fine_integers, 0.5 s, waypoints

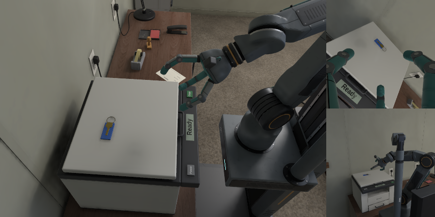R 397 101 496, 80 18 -57, 30 -95 12, 104, tips 0 -65 147, 50 29 147, -50 29 147. Camera 420 573 960, 2 -64 -76, -100 -6 2
39736,10100,49570,-27094,-5036,-14312,10429,0,-6517,14731,4995,2874,14719,-4995,2873,14719

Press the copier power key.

37082,19585,43809,-28415,-14969,-8381,10718,0,-6145,14637,5331,3132,14616,-5332,3131,14616
